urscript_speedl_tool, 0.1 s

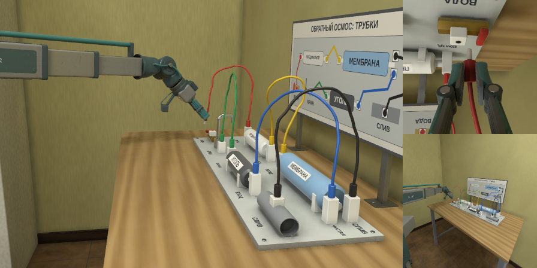R 10 257 1439, 62 75 22, -33 0 94, 14. Base. Camera 1209, 0 22 97, 100 -1 0

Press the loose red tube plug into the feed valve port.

speedl(in_tool([0.017, -0.030, 0.058, -0.02, -0.39, 0.00]), a=5)
rq_move(255)
set_base([0.000, 0.000, 0.00])
